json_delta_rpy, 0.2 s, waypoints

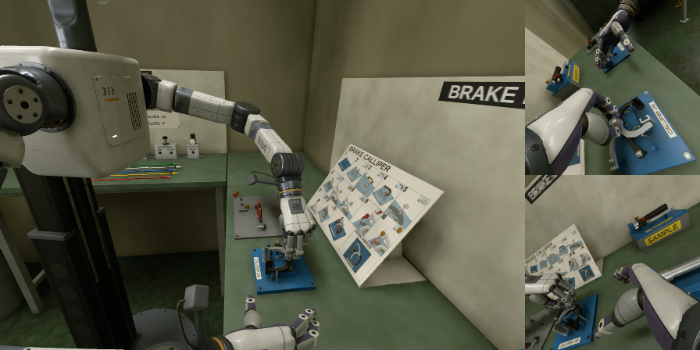R 538 -264 84, 18 91 -36, 98 -20 0, 96, tips 15 -12 123, 21 106 124, 4 106 125, -13 107 122, -28 104 102. L 562 -80 67, 0 1 -100, -28 96 0, 12, tips 16 -32 124, 24 -59 125, 6 -61 125, -9 -41 57, -22 -41 52. Base. Camera 520 -575 474, -6 93 -37, 100 8 2

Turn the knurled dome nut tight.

{"right": {"position": {"x": 0.1, "y": 0.0, "z": 0.0}, "index": {"index_x": 0.0, "index_y": -0.1, "index_z": 0.0}, "ring": {"ring_x": 0.0, "ring_y": -0.1, "ring_z": 0.0}}, "left": {"position": {"x": 1.5, "y": 0.0, "z": 0.8}, "rotation": {"roll": -0.4, "pitch": 0.1, "yaw": -36.5}, "grip": 0.00, "thumb": {"thumb_x": -0.6, "thumb_y": -11.9, "thumb_z": -3.7}, "index": {"index_x": -1.3, "index_y": 6.3, "index_z": -2.2}, "middle": {"middle_x": 0.0, "middle_y": 5.8, "middle_z": -1.8}, "ring": {"ring_x": -0.1, "ring_y": -0.2, "ring_z": -0.2}, "little": {"little_x": 0.0, "little_y": -1.0, "little_z": -1.9}}}
